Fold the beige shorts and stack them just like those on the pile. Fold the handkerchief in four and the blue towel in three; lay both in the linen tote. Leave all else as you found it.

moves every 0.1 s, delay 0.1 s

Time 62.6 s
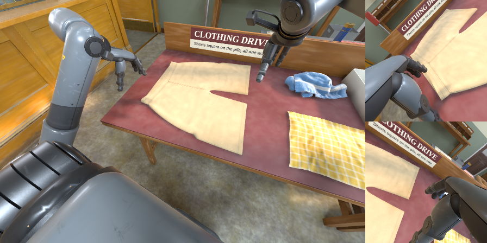C551 R565565359499600499551501586096t517487622i529606624m506607625r482607621e602528263 L452580369501600500449501414096t517513622i529394623m506393625r482393621e406597296 E531551

hold
R500498500 L500497500
R500492500e500492500 L500492500e500492500
R500484500e500483500 L500484500e500484499
R500477499e500478500 L500477499e500478500
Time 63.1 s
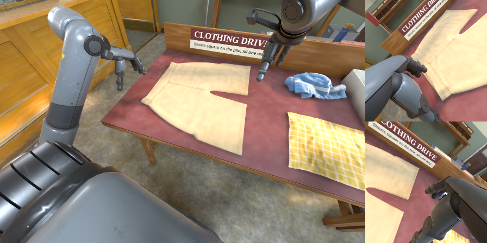C551 R565565359499600499551501586096t517487622i529606624m506607625r482607621e602529263 L452580369501600500449501414096t517513622i529394623m506393625r482393621e406598297 E531551

R500473499e499476500 L500473499e500476503
R500475500e499477500 L500476500e500477502
R500478500e500479500 L500479500e500479500
R500480500e500480500 L500480500e500479500
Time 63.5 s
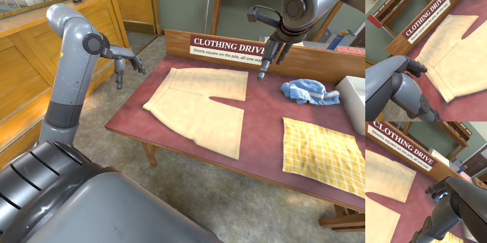C551 R565563359499600499551501586096t517487622i529606624m506607625r482607621e602528263 L452578369501600500449501414096t517513622i529394623m506393625r482393621e406598298 E531551

R500480500e500480500 L500479500e500480500
R500479500e500480500 L500479500e500480500
R500480500e500480500 L500481500e500480499
R500486500e501482500 L500486500e500483495
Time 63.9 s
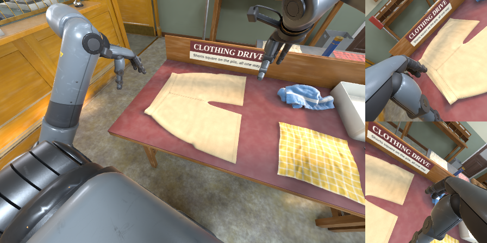C551 R565563359499600499551501586096t517487622i529606624m506607625r482607621e602528263 L452578369501600500449501414096t517513622i529394623m506393625r482393621e406598298 E531551

R500494500e501490500 Le500490495
L500499499
hold
hold
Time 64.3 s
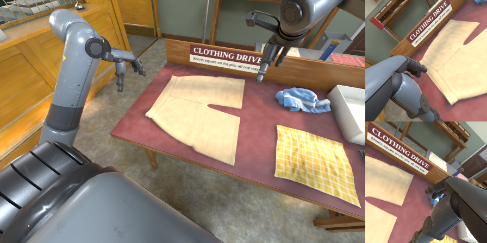C551 R565565359499600499551501586096t517487622i529606624m506607625r482607621e602528263 L452581368501600500449501414096t517513622i529394623m506393625r482393621e406597296 E531551

hold
R500499499
B506500502
B516500507
B529500513
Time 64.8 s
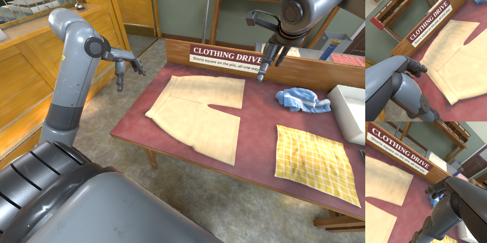C551 R565565359500600499551501586096t517487622i529606624m506607625r482607621e602528264 L452580369501600500449501414096t517513622i529394623m506393625r482393621e406597297 E531551

B541501519
B550501522
R500502503 B557501524
B562501525
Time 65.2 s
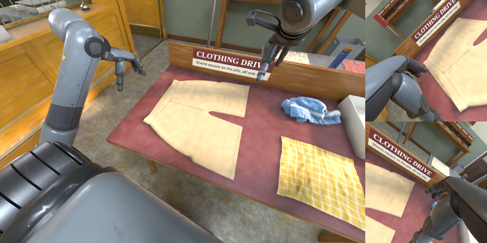C551 R565565359499600499551501586096t517487622i529606623m506607625r482607621e602528264 L452580369501600500449501414096t517513622i529394623m506393625r482393621e406597296 E531551

B564502528
B562502528
B559502525
B553501520
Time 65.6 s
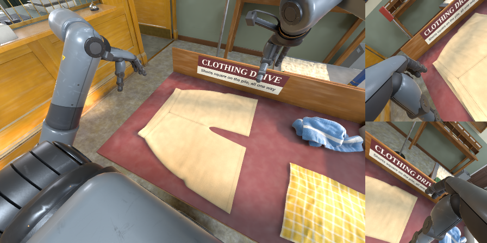C551 R565565359499600499551501586096t517487622i529606623m506607625r482607621e601528263 L452580368501600500449501414096t517513622i529394623m506393625r482393621e405597296 E531551

B545501517
R501498497 L500498498 B535501514
R500498497 B523500510
B511500504
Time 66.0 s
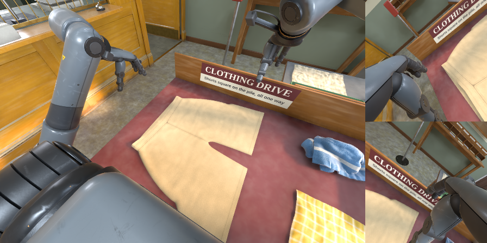C551 R565566359499600499551501586096t517487622i529606623m506607625r482607621e601528263 L452580368501600500449500414096t517513622i529394623m506393625r482393621e405597295 E531551

hold
hold
hold
hold
